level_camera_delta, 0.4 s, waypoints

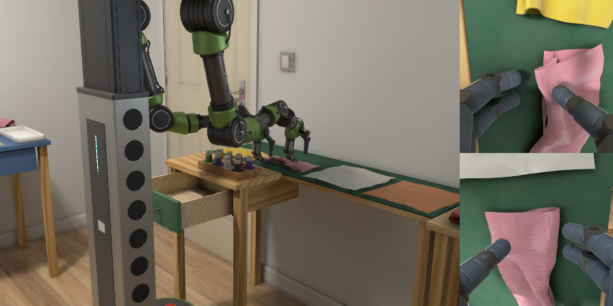R 280 487 1942, 24 95 21, -74 32 -59, 50, tips 0 -34 145, 12 33 146, -12 33 146. L 156 525 2069, 26 94 22, 70 -34 62, 30, tips 0 24 145, 12 -23 147, -12 -23 146. Base. Camera 1337, 0 24 97, 100 0 0

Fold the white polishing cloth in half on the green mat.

R509474507494500507499t500500500i500500500m500501500 L483497486500500500499t500501501i500499500m500500500 B500500500
